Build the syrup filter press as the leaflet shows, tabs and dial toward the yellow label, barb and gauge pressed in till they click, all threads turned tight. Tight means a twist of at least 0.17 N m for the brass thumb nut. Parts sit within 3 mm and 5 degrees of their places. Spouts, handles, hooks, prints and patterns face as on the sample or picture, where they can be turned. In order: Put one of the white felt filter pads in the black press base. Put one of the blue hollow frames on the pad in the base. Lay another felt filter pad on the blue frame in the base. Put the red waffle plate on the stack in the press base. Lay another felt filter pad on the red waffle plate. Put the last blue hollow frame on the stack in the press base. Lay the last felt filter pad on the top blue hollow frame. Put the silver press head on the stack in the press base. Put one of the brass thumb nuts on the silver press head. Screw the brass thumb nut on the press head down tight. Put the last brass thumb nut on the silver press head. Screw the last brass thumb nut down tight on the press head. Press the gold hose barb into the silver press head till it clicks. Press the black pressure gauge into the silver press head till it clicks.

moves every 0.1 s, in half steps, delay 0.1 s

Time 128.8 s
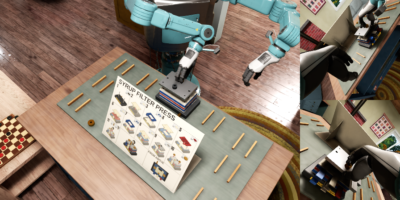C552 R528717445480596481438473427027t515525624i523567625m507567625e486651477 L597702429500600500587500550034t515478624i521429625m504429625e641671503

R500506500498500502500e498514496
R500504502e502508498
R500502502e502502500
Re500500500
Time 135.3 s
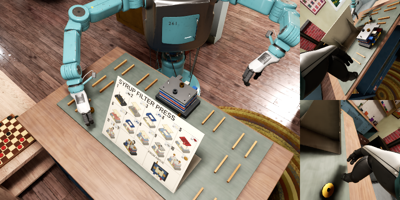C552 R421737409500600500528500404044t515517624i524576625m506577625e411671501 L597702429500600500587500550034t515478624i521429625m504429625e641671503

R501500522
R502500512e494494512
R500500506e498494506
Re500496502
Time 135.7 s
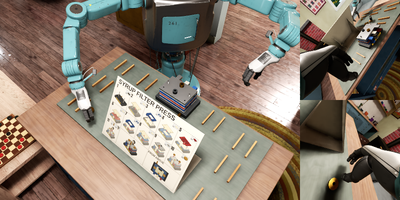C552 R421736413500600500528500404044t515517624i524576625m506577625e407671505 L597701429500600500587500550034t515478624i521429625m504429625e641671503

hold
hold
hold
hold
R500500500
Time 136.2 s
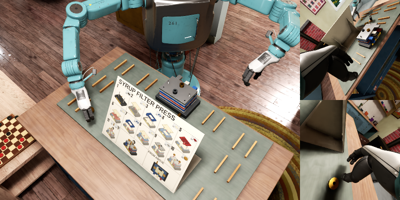C552 R421736414500600500528500404044t515517624i524576625m506577625e407670505 L597701429500600500587500550034t515478624i521429625m504429625e641671503

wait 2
R497506516
R493512532
R488518546
R488522550
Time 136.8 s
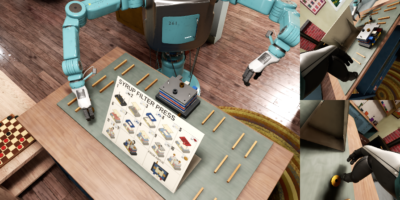C552 R420738417500600500528500404044t515517624i524576625m506577625e406671508 L597702429500600500587500550034t515478624i521429625m504429625e641671503

R492526542
R495530530
R497528516
R498524504
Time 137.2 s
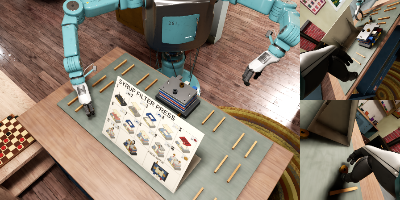C552 R418743425500600500528500404044t515517624i524576625m506577625e402673515 L597701429500600500587500550034t515478624i521429625m504429625e641671503

R500514500
hold
hold
Rt500505500i500495500m500495500
Rt500511500i500489500m500489500
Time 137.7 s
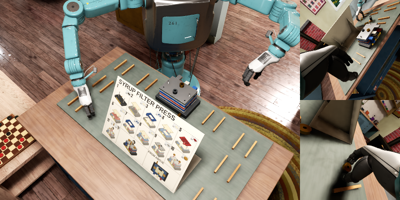C552 R418746426500600500528500404044t515517624i524576625m506577625e402673515 L597701429500600500587500550034t515478624i521429625m504429625e641671503

Rt500511500i500489500m500488500
Rt500510500i500489500m500489500
Rt500499500i500501500m500501500
Rt500504498i499500499m500501498
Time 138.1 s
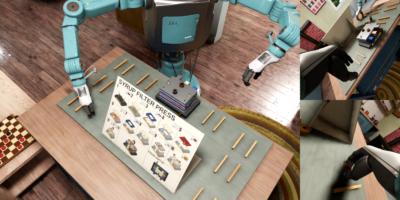C552 R418746426500600500528500404025t515526625i524566626m506566626e402673515 L597701429500600500587500550034t515478624i521429625m504429625e641671503

Rt501510497i499498499m500499498
Rt501511497i499496499m500496498
Rt501511498i499493499m500494499
Ri499492498m500493499
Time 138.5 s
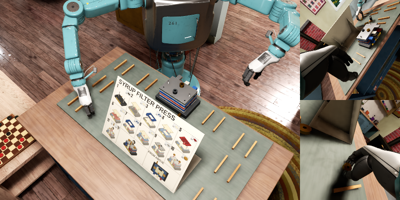C552 R418746426500600500528500404025t516528624i524568625m506567625e402673515 L597701429500600500587500550034t515478624i521429625m504429625e641671503

hold
hold
Rt501512497m500495498
R500498500
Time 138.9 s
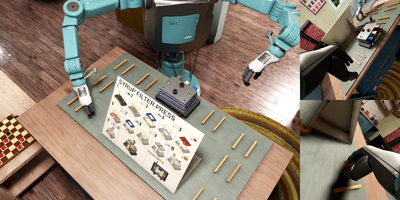C552 R418746426500600500528500404024t515527624i524566625m506565625e402673515 L597701429500600500587500550034t515478624i521429625m504429625e641671503

R500486500
R502470502
R516462511500496500500
R533460521500488500500
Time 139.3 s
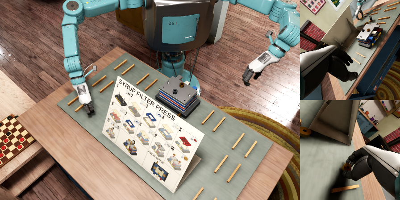C552 R418742426500600500528500404024t515527624i524566625m506565625e401673516 L597701429500600500587500550034t515478624i521429625m504429625e641671503

R555456536500480500500
R572452549500472500500
R586448557500468500500
R594444560500466500500
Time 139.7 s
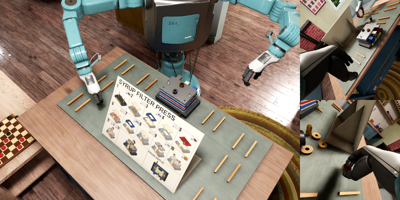C552 R430733434500600500543500410024t515527624i524566625m506565625e399672522 L597701429500600500587500550034t515478624i521429625m504429625e641671503

R598442556502464500500
R600440550502464498500e500484496
R607444540502466498500e505476480
R613448532500468498500e513470462
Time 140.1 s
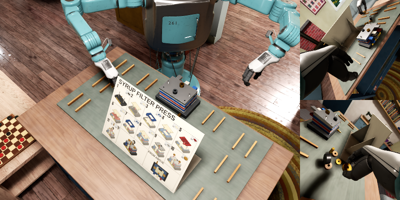C552 R451721445500600500564500423024t515527624i524566625m506565625e398671525 L597701429500600500587500550034t515478624i521429625m504429625e641671503

R617460520502470500500e524466443
R622470509502472500500e535460429
R626484497500476498500e549458418
R627494489500478498500
